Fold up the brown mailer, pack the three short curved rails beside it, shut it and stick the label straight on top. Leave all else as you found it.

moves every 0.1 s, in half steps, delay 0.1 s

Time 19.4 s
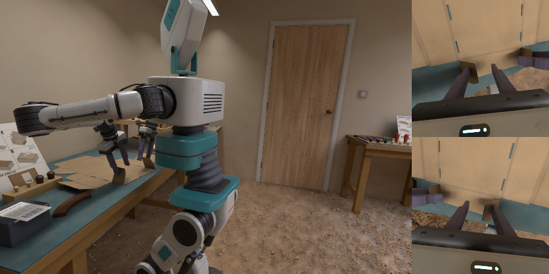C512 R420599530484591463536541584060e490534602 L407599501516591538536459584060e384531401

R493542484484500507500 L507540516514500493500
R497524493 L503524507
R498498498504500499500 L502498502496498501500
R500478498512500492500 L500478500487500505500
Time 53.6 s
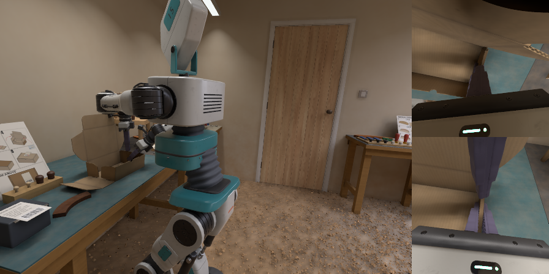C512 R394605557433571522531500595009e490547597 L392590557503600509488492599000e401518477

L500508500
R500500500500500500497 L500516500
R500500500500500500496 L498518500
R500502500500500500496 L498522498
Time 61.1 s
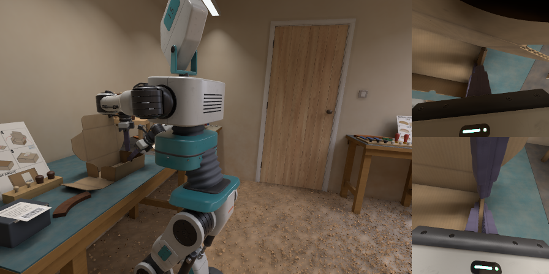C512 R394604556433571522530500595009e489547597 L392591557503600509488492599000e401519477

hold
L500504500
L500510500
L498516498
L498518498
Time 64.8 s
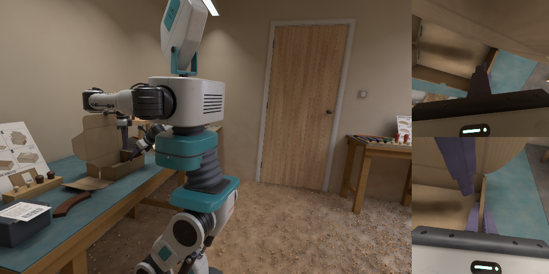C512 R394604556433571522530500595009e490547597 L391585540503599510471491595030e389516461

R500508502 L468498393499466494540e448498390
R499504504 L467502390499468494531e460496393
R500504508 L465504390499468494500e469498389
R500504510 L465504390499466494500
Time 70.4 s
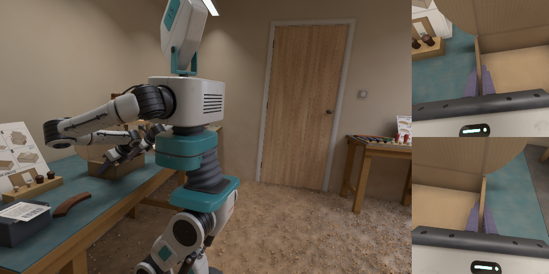C512 R393605560432570521530500595009e492546598 L377604502432570521530500595009e384541425

hold
hold
hold
hold
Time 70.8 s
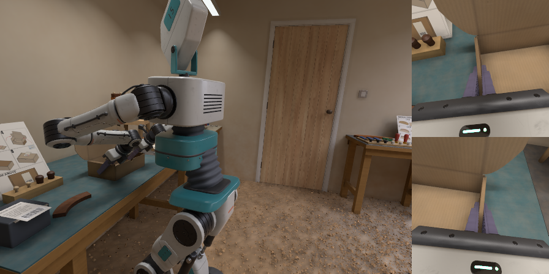C512 R393605560432570521530500595009e492546598 L377604502432571521530500595009e384541425

hold
L500500500500500498509
hold
hold
hold
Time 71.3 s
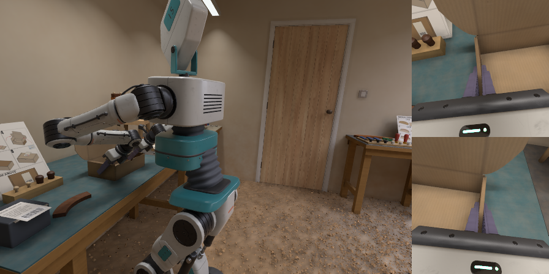C512 R393605560432570522530500595009e492546598 L377604502432571521530500595009e384541425

hold
hold
L500500500500500500509
hold
hold
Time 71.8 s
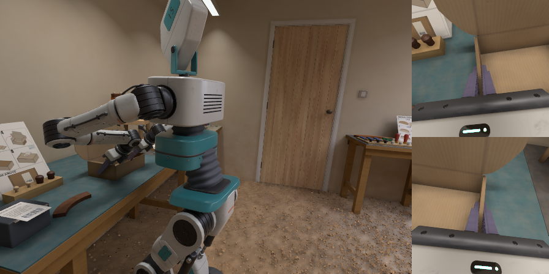C512 R393605560432570521530500595009e492546598 L377604502433571521530500595010e384541425

R500496502500500498517
R502484500499500496500
R508452500494500482500e479458512
R516420493489500467500
R523410491487500458500
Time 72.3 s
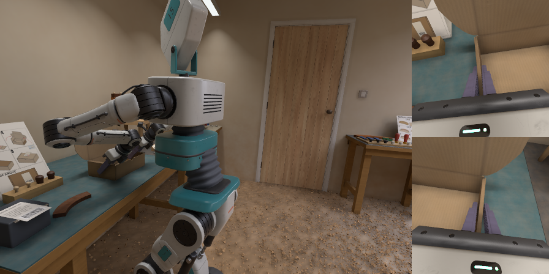C512 R394597560439577520531500595026e487538600 L377604502432571521530500595010e384541425

R520416484485500458474
R492450451483506466500
R461488416483516474500e391490448
R452504400481524475500
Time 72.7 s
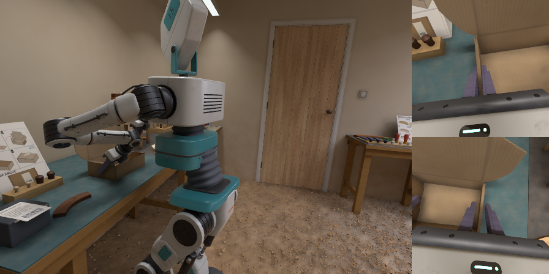C512 R395584552464593511534502594026e470531594 L377604502432571521530500595010e384541425

R455502396478526477500
R457502397478528477500
R455504396479528475500
R455502396479528475500
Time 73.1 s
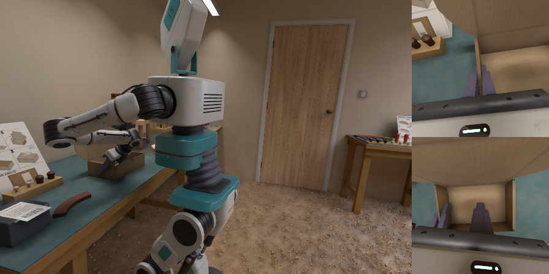C512 R385584529485599502554507584000e449531574 L377604502432571521530500595010e384541425

R457506398480526479500
R459522405488516489500e454496410
R465538417
R480538453
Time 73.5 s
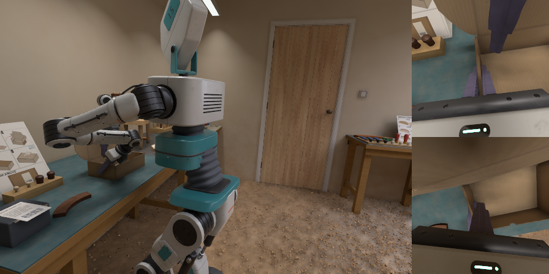C512 R376588507498600492567507574000e438531553 L377604502432571521530500595010e384541425

R492532488
R497526505
R496532507
R496540509
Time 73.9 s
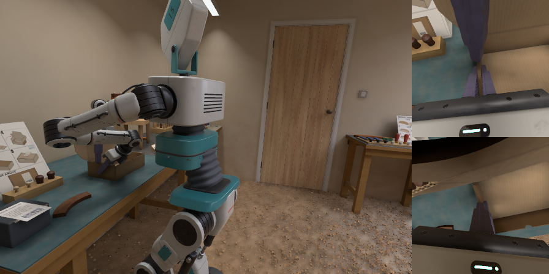C512 R375592503497600492567508574000e438532551 L377604502432571521530500595010e384541425

R496546509
R495550511
R495554511
hold
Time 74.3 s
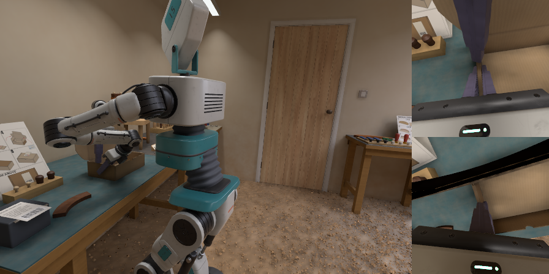C512 R375592503497600491567509574000e438533552 L377604502432570521530500595010e384541425

R495554511
hold
hold
L511488498500500500530
L522470494498500498500
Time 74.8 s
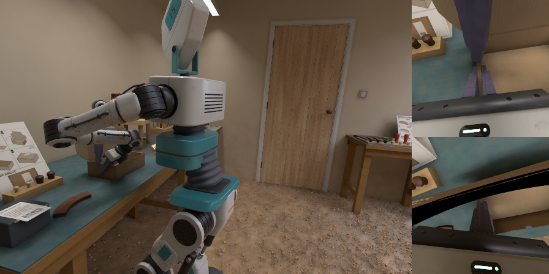C512 R375592503497599490567509574000e438533552 L378603502432570521530500595010e384541425

L535446491496500489500
R495546511 L544428487494500482500e487466505
R495506511 L549420484492500480500e487462512
R500464518502500498540 L540432478491504477519e486456497
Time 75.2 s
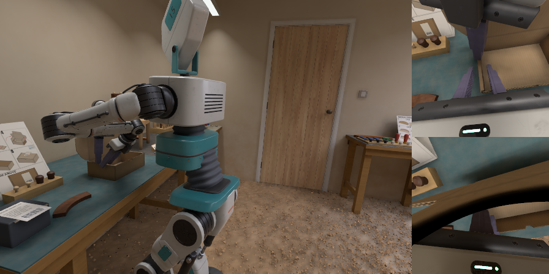C512 R375592503498600491567508574000e438533552 L387589499441578519530500595040e382535426

R522458552502488500540 L517464449486522481500e487448438
R547482584502474502540 L496496413479542485500
R558504603502458502540e554508602 L484514402475558484500
R559508605503444503524e559500597 L482518404473566482500
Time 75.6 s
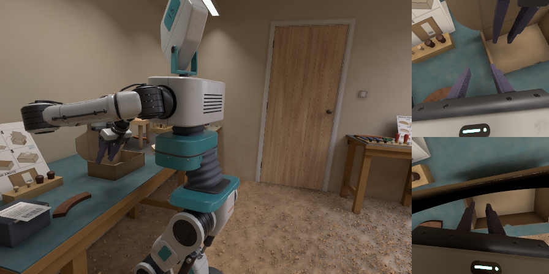C512 R383587519498600492552508585048e445532568 L388586483458588522557507582055e382525401

R561508605504438501500 L482518404471568481500
R561508605502436500500 L482516404469568483500
R559508605502438500500 L482516406471568483500
R559508603504438501500 L482518406471570481500
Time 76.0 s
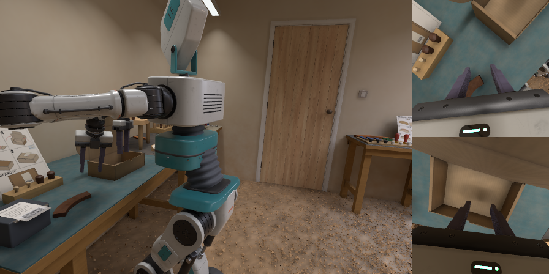C512 R396589543499600493507507600054e460532586 L384590462482597517591510540055e394517375

R560508601504438501500 L482518404469570483500
R559508603504438501500 L484522406471566483500
R559508603504438501500 L485540417478548487500
R558508601504438501500e575482539 L488554432487528493500
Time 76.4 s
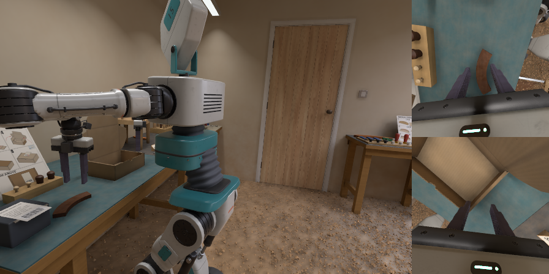C512 R411591568500600496455504589054e477531598 L380597440500600502600500491055e400516368

R558506601504438501500e575480533 L492538459494512499500
R558506603504438501500e576484527
R559508603502438500500e575482522
R559508603502438500500 L500500500
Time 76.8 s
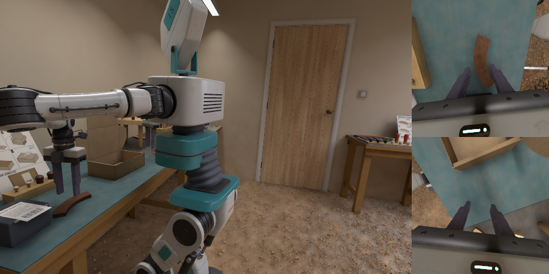C512 R424592591501600498419502558054e495526605 L379600437500600500599500488055e402517366

R558506601504438501500 L500500500
R558506601504440501500
R558506603503454503500
R556512598502470502500
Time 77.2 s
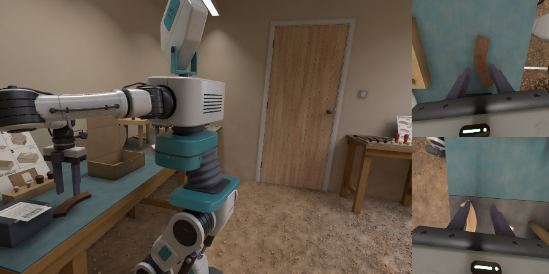C512 R435593611500600500403500525054e510524607 L379600437500600500599500488055e402517366

R549530584
R537546565502496498500
R521534535
hold
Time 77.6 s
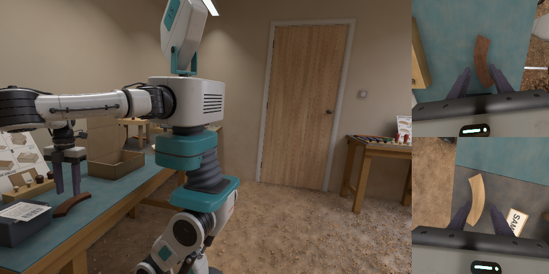C512 R443600626500600500402500519054e515524607 L379600437500600500599500488055e402517366

R500500500
hold
L500506500
L502528500
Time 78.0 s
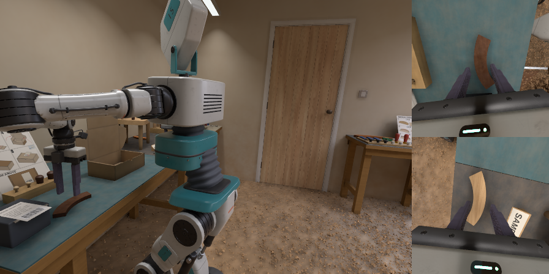C512 R443600626500600500402500519054e515524607 L379601437500600500599500488055e402517367

L502550502
L502548502e489504512
L500534500500500502460e492502510
L500516500500500502460
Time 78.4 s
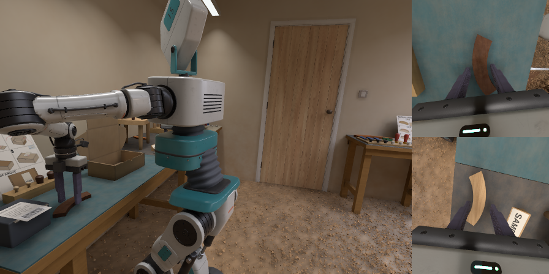C512 R443600626500600501402500519054e515524607 L380610437500600500599500488055e400519369

L502506498500500500460
hold
hold
L500498500500500500461
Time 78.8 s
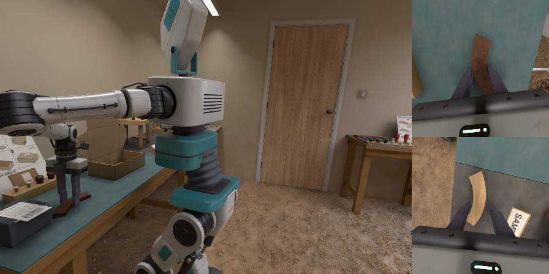C512 R443600626500600501402500519054e515524607 L380611437500600500599500488039e400519369

L500490502
L499450512500502500500
L502410527500504500500
L508408559500506500500
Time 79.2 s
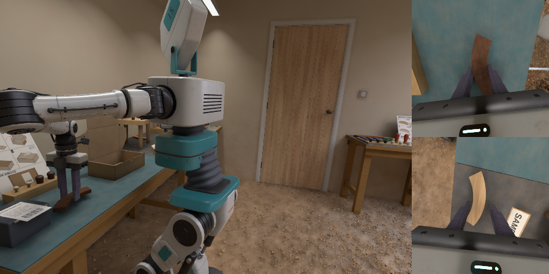C512 R443600626500600501402500519054e515524607 L380600440499600500599501487039e400517369

L511426588500508500500
L512442605498508498500
L513454611500508498500
L516472616500508500500e446486609
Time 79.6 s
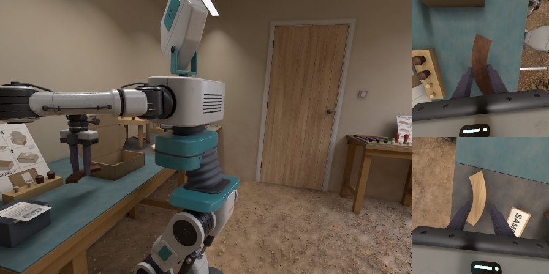C512 R443600626500600501402500519054e515524607 L382586462500600499598500481039e387515387

Re502492500 L515488618502508500500
L515496620502508500500
L514500622502508500500
L514502622502508500500
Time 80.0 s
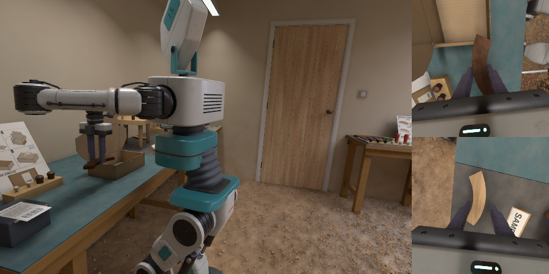C512 R443600626500600501402500519054e515523607 L386585488500600499597500475039e379513414

L514502622502508500500
L515500620502508500500
L513502619502506500500
L512510615e530500609
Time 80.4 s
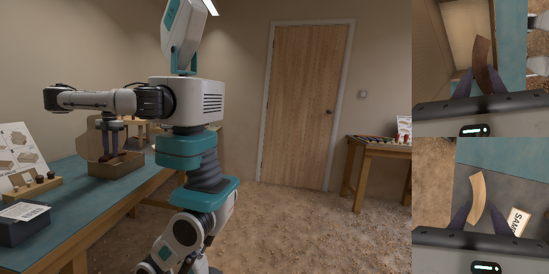C512 R443600626500600501402500519054e515523607 L389585515501600499595499470039e381515441

L510514603
L505510560
L500504518
hold
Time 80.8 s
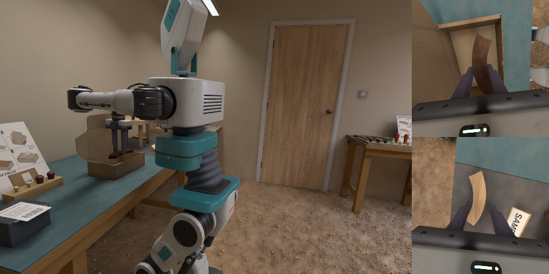C512 R443600626500600501402500519054e515524607 L391587530500600499595500469039e386515455

hold
R504530499 L498536502
R507554495498500502500 L497574503
R505552497 L497586503
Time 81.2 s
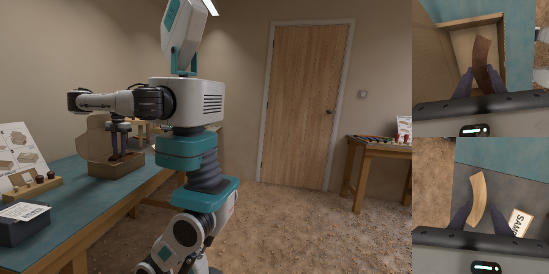C512 R444608625500600499402500519054e515525606 L390598530501600499595499470039e386520455

R500534498500500500460 L498580500
R500516498500500500460 L500564500
R500504500500500500460 L500544500502500502515
L500520500
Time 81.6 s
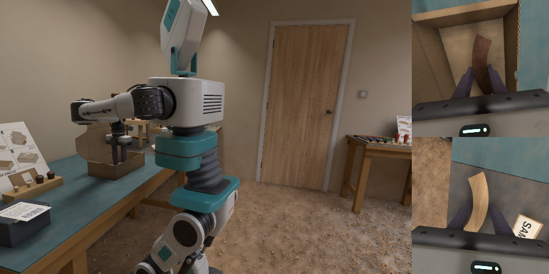C512 R444611625500600499402500519050e515527606 L390609530500600500595500470039e388528456

R500500500500500500460 L500510500500498500500
R500500502500500500490
R500500502500500500490
R500500500500500500490
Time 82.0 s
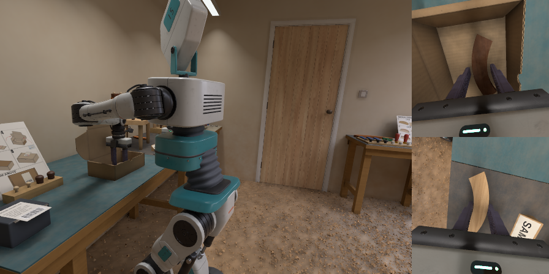C512 R444611625500600499402500519039e515527606 L390610530500600500596500470054e388528456

L498492500
L498468500e495478495
L500440500e492460498
L502428500
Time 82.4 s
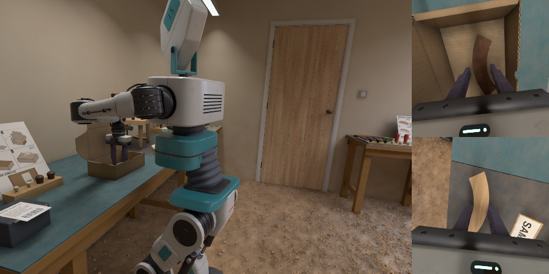C512 R444611625500600499402500519039e515526606 L390603530500600500596500470054e387524456

L501428494500498500500
L496428471500486500500
R498492500 L494430441500470500500
R494450490 L493454410500452500500
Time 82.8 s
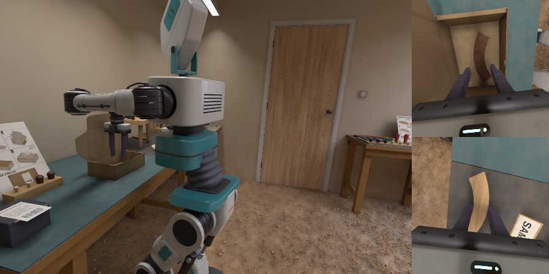C512 R444611625500600499402500519039e515526606 L389587523499600501598501482054e383516448

R485408474500502500500 L491478390502438500500e470482393
R469408444500504500500 L489488379502432500500
R452430418500504500500 L490490375500430500500
R443446406500504498500 L490492377500430500500
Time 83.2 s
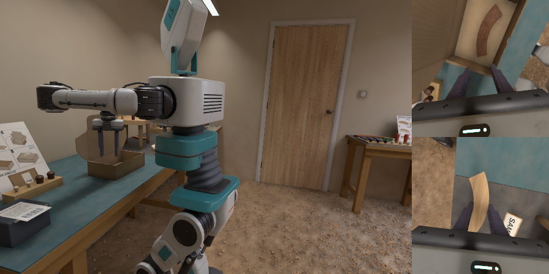C512 R437592613499600500402499521039e513523607 L388583498497600502595502531054e378513422

R442452401498504500500 L490492377500430500500
R440468399498504500500 L490490377500430500500
R439484397e426504492 L490490377500430500500e532490380
R437494394500504500500e419504486 L490492377500430500500
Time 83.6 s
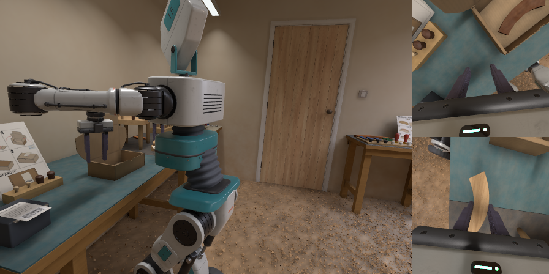C512 R424585591500600500403500524039e497524606 L385580471495600502566502575054e383512394

R439498395 L490492377500430500500
R439500395500504502500 L490490377500430502500
R437500394 L489488379500430502500
R437500392498504500500 L489488379502430502500
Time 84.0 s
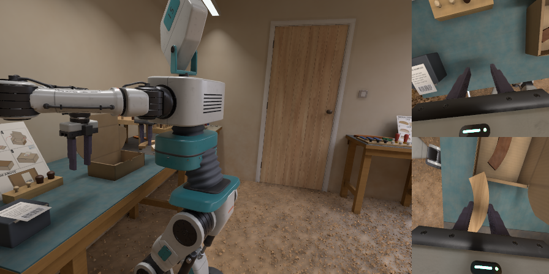C512 R409585564500600500404500527039e478526599 L383578440493600500510501599054e399512369

R437498394498504500500 L489490379502434500500
R439498395500504502500e412498442 L489490379500448500500
R439500395 L490490377498462500500
R440508399 L489488379498480500500
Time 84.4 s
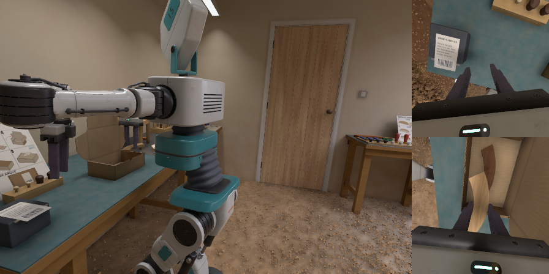C512 R397585543500600500405500530039e458527586 L381576416493600499476500597054e423512352

R448514411 L490490387e592508465
R468510448 L494494431e555508481
L498498479e515502495
R500498502 Le498498500
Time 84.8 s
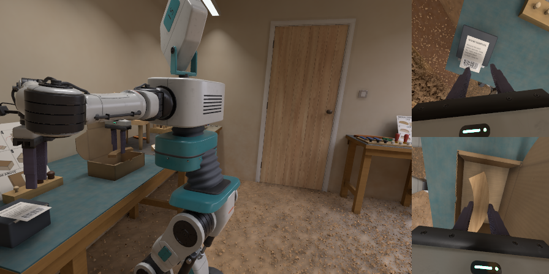C512 R390586530500600500404500530039e449528576 L380574400493600499473500596054e436513347

hold
L500500500
hold
R500526498
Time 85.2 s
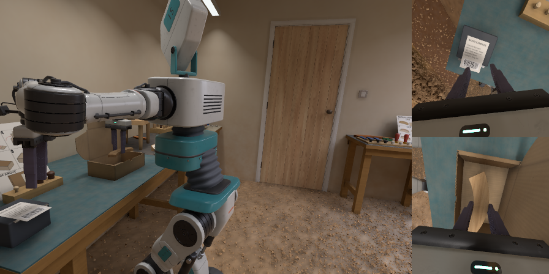C512 R390587530499600500405499530039e449528576 L380574400493600498474500596054e436513347

R501572496500502500500
R501592496
R501578496e504530491
R500550498500500500515 Le502500500
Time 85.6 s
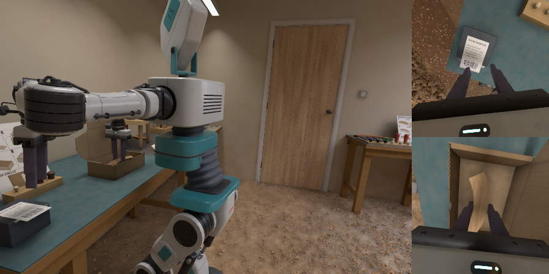C512 R390603529500600500405500531039e450536575 L380574401493600498474500596054e436513347

R502522500
hold
R500498502
hold
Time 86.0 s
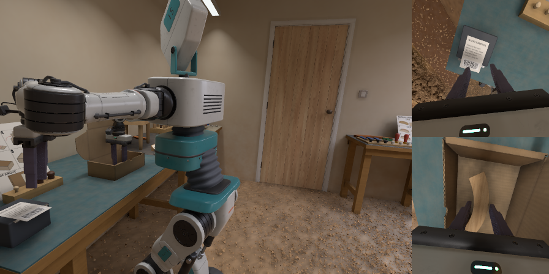C512 R390606529500600500405500531054e451537574 L380574401493600498474500596054e436513347

hold
R500474500
R500426500
R509402506500502500486
